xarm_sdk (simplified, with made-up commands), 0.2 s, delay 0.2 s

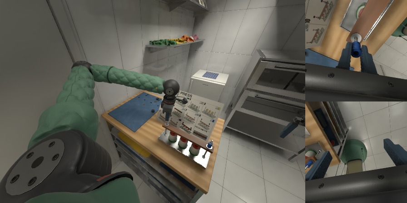R 670 -214 1200, 0 0 -100, 0 -100 0, 110. L 541 307 1093, 0 0 -100, -92 -38 0, 19. Base. Head 42 34. Camera 128 60 1542, 61 55 -57, 67 -74 0
right.set_servo_cartesian([669.6, -213.6, 1200.3, -180.0, 0.1, -0.1])
right.set_gripper_position(850)
left.set_servo_cartesian([540.9, 307.5, 1093.4, -179.9, 0.1, -67.6])
left.set_gripper_position(147)
base.move(0.0, 0.0, 0.0)
head.move(42.0, 34.2)

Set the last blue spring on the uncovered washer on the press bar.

right.set_servo_cartesian([669.7, -213.5, 1200.2, -180.0, 0.1, -0.1])
left.set_servo_cartesian([541.0, 307.4, 1059.0, -179.9, 0.1, -67.6])
left.set_gripper_position(116)
